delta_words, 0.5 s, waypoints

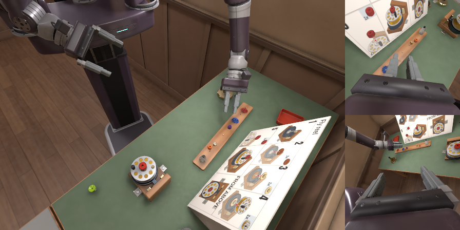R -186 345 475, 84 54 -3, -31 43 -85, 94. L 236 566 444, -12 69 -71, -99 -1 16, 25. Base. Camera 676, 0 81 59, 100 -1 0

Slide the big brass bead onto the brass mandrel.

R right 0 tipaway 0 L left 52 down 43 near 90 tipnear 2 cw 11 B500500500
